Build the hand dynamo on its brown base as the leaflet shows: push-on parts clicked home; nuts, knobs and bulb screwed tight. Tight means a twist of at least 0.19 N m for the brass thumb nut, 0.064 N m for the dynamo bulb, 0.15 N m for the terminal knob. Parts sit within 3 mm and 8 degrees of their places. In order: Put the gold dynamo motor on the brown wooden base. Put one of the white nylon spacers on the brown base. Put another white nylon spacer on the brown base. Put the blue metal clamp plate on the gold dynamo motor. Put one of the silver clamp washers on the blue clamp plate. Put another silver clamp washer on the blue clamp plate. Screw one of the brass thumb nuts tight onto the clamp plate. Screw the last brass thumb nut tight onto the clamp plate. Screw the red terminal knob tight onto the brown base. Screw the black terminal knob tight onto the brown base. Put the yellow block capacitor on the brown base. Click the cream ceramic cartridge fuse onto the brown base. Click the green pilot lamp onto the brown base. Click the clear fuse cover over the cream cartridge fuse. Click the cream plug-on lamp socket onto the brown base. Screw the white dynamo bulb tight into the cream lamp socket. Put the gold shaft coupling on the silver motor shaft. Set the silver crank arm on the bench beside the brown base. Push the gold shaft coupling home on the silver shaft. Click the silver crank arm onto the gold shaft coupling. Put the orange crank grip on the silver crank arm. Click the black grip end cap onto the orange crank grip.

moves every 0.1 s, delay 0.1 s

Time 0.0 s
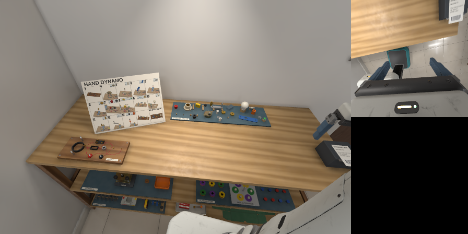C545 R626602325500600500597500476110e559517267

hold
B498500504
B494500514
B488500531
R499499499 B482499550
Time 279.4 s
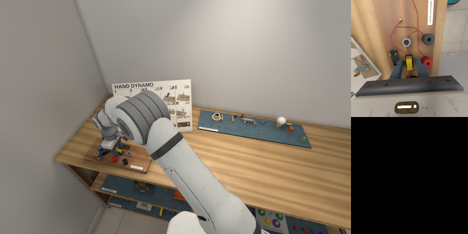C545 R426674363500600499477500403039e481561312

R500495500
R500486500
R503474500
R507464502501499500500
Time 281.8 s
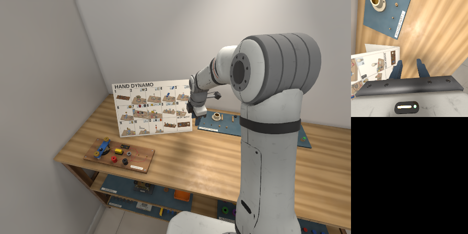C545 R527642386502600509528508404039e535530306

R556496514502492499500
R556496514501492498500
R556496513501491498500
R556496513501491498500
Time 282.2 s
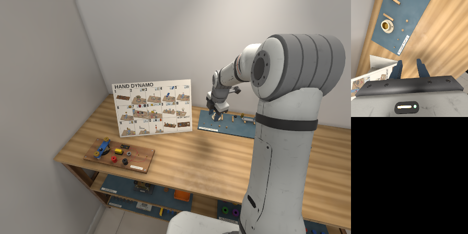C545 R550640392502599512539510409039e544530307

R557497513502492498500
R557498513502492498500
R557497512502491498500
R557497512501491498500
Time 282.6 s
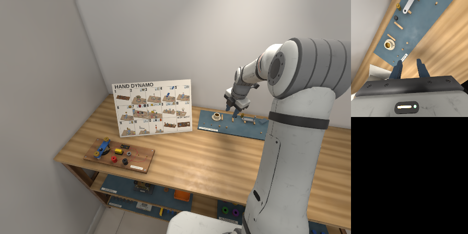C545 R573639397503599514550511414039e554533310

R557498513501491498500
R557499513502491498500
R556500512502491498500
R556500512502491497500
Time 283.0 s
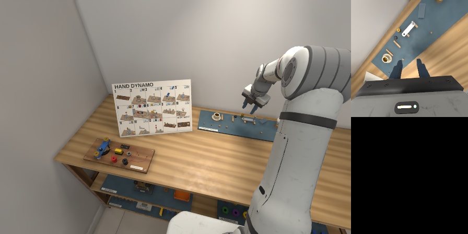C545 R596638402503599517561511422039e564538314

R557501512501490497500
R557502512502489497500
R557504511502489497500
R556506511502489497500
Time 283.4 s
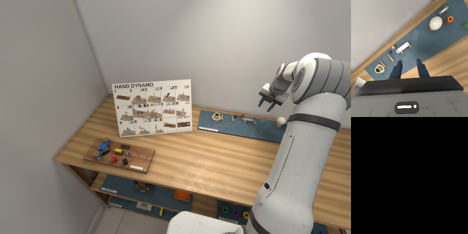C545 R619639407504598519572511432039e575546319

R556509510502489497500
R556512509502488496500
R555516507502486496500
R553521506502485496500
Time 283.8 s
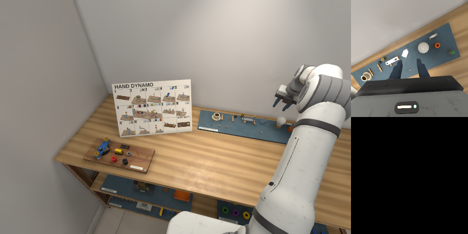C545 R642643411505597522583508445039e588558323

R551528504502484495500
R547533502502483495500
R541536501502484495500
R534538499501486495500
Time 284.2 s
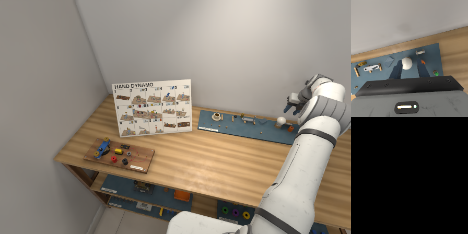C545 R662654412505597525594504466039e601576326

R523535499501490496500
R513527499501494498500
R505516500501497499500
R502507500
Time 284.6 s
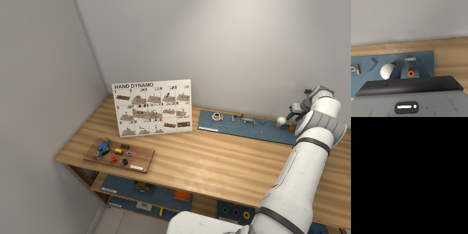C545 R670667412505596527598501478039e607591327

hold
hold
hold
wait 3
R500500500500500500506
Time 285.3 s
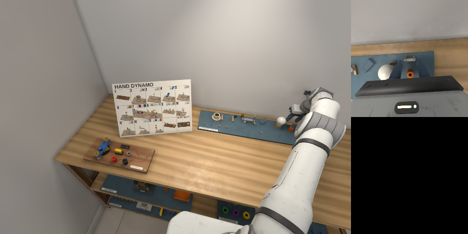C545 R671668412506596527598500479039e608592327

hold
hold
hold
R500502500
R500506501500501500500
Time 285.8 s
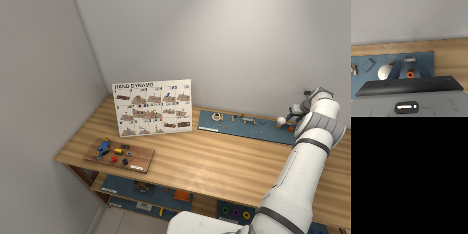C545 R671668412506596527598500479045e608593328

R500511501500502500500
R500514501
R500515500
R500513500
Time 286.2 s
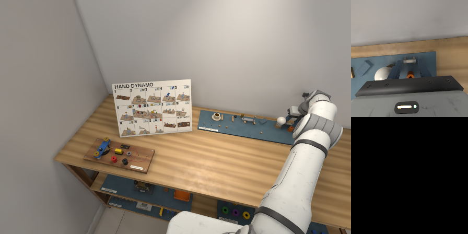C545 R671673412506596527597500477045e608595328

R500509500
hold
hold
hold
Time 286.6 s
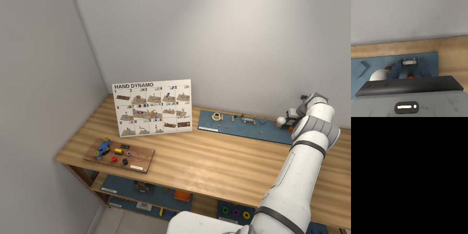C545 R671676412506596527597500477045e608597328

R500499499500500500460
R500499499500500500460
R500500500500500500460
R500500500500500500490
R500500500500500500490
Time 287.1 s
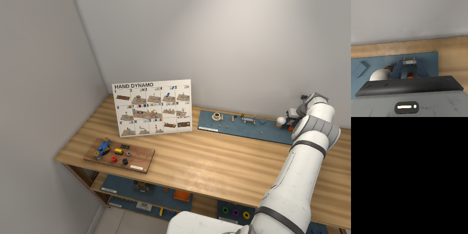C545 R671676412506596527597500477037e608597328

R500500500500500500490
R500495500
R500487500
R500475500
R500466500
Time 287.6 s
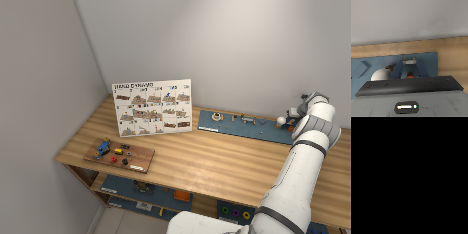C545 R671674412506596527597500477037e608596328

R496461499
R490460498499500500500
R476466496
R459476493498500500500
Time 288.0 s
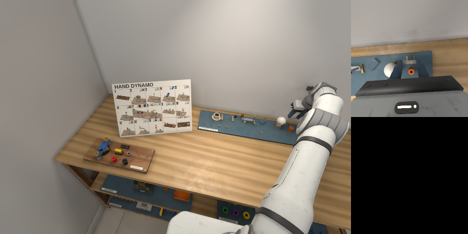C545 R669659412506596527597500477037e606587327

R447486490498500501500
R442493489498500501500
R442497489498500501500
R441499490498500501500
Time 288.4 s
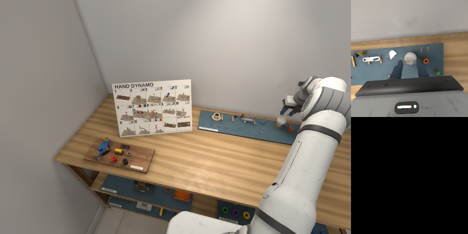C545 R650652409506597525597500477037e595565324

R441499490497500501500
R442500490
R443501490498500501500
R442501489498500501500
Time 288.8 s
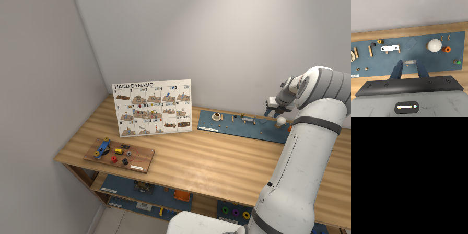C545 R627652405505597522597500477037e582552321

R442501489498500501500
R442502490498500501500
R442502490498500501500
R442501490497499501500
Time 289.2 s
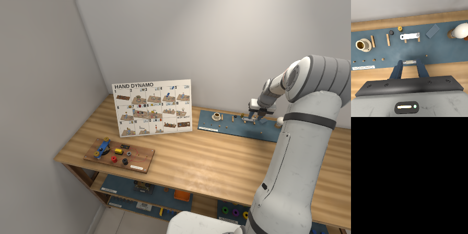C545 R603653401505598520597500477037e570544319

R442501490
R442502490498500501500
R442502490
R442502489498500501500
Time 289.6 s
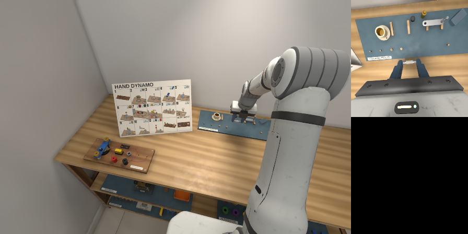C545 R579654397504598517597500477037e559539316

R442502490498500501500
R442503490498500501500
R442502490498500501500
R442502489
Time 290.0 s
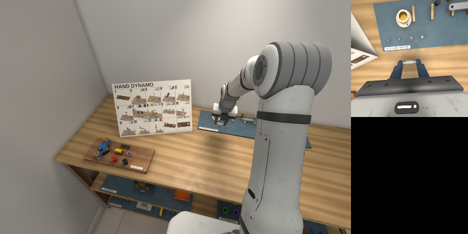C545 R556655393503599515597500477037e548536315

R442502490498500500500
R442503490498500501500
R442503490498500501500
R442503490498500501500
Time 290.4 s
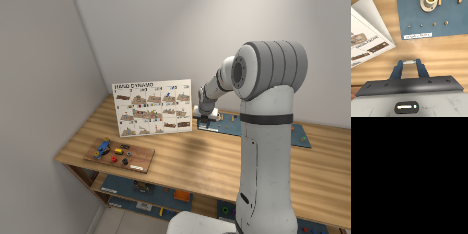C545 R532656389503599512597500477037e537535314

R442503490498500501500
R442503490498499501500
R443503489498499501500
R442503490498500501500
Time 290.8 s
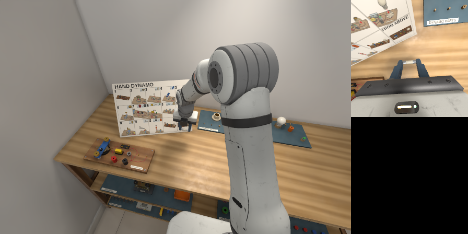C545 R509657384502600509597500477037e526536313

R442503490498500501500
R442504490498500501500
R442503489498500501500
R442504490498500501500
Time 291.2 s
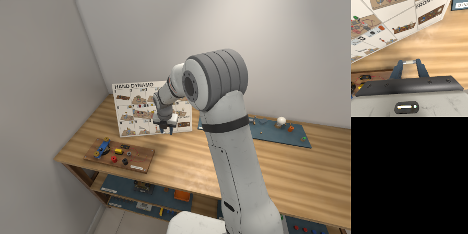C545 R485659380502600507597500477037e515540313

R442504490498500501500
R443505490498500501500
R443506490498500501500
R443508490498500501500
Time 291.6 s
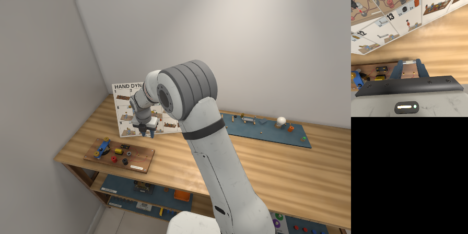C545 R462660376501600504597500477037e502546313

R445511490498500501500
R449515491
R460518493499500501500
R475518496
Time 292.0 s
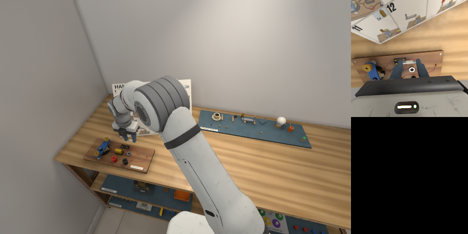C545 R439665373500600501597500477037e490555314

R488514498
hold
hold
hold
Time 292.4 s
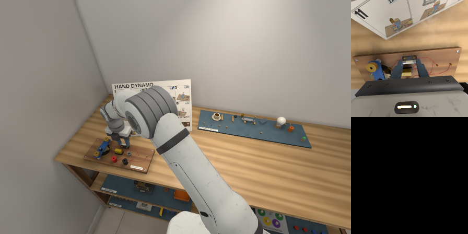C545 R432671371500600501597500477037e485561315

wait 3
R500500500
hold
hold
R500502500
R500504500
R500505500
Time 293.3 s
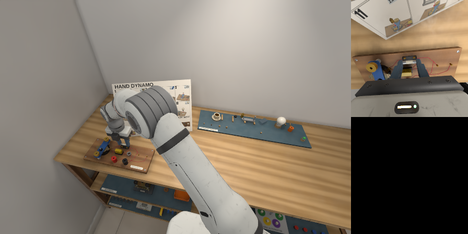C545 R432671371500600501597500477037e485561315

R500505500
R500505500
R500504500
R500503500
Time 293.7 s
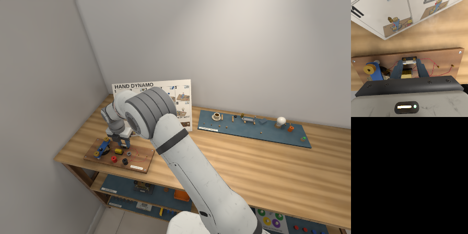C545 R432673371500600501597500477037e485562316

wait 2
R500506500
R500509500
R501512500
R501514500
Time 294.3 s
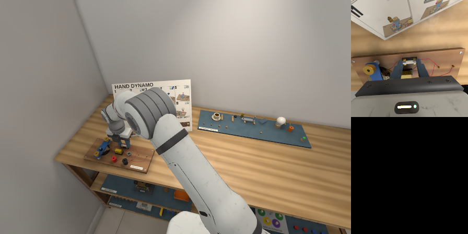C545 R432673372499600501597501477037e484562316

hold
R501511500
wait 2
R501507500
R501502500
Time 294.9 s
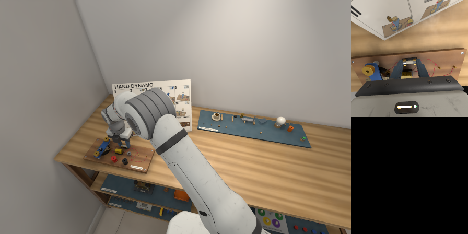C545 R432674372499600501597501477037e484563317

R501500500
R501498500
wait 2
R501497500500500500510
R501497500500500500508
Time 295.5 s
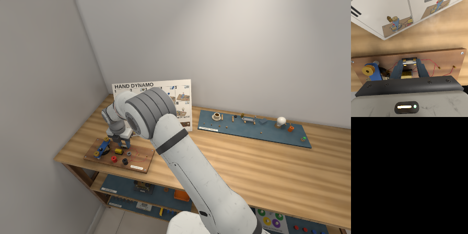C545 R432674371499600501597501477037e485562316

hold
hold
hold
hold
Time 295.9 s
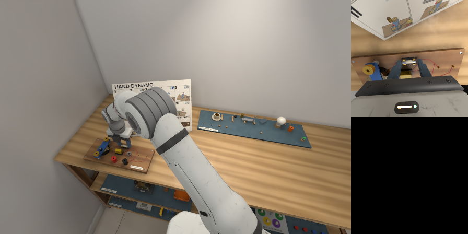C545 R432673371499600501597501477045e485562316

R500496500
R501487500
R510478501
R526472501
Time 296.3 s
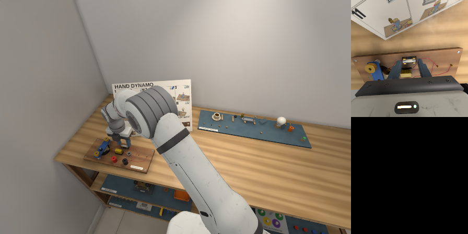C545 R433670371499600501597501477045e486561315

R542474502
R551480502
R556488503
R557493503
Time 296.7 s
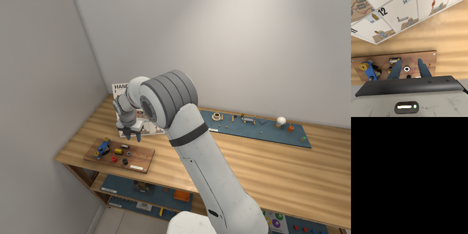C545 R450661372499600501597501477045e495550313

R558495503
R558496503
R558497503
R558498504
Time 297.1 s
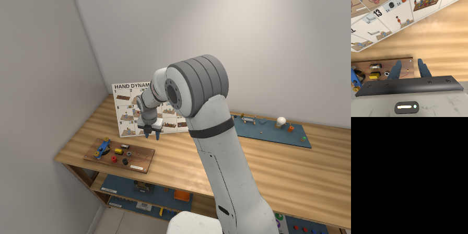C545 R473659374499600501597501477045e508542312

R558498503
R558498503
R558498503
R558499503
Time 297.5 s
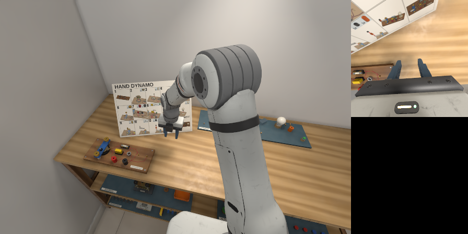C545 R497658375499600501597501477045e520537312

R558499503
R558500503499500499500
R558499503
R558499504
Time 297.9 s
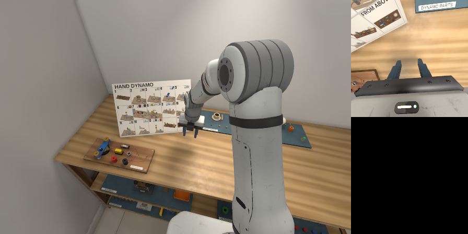C545 R520658376499600500597501477045e531534312

R558499503
R558500503
R558500503
R558500503
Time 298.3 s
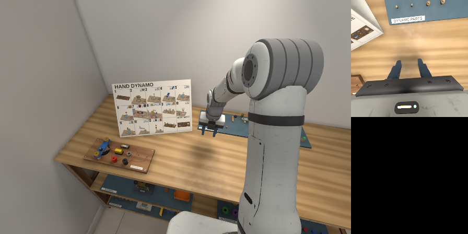C545 R544658377499600500597501477045e542534312

R558500503
R558500503
R557500503
R558500503
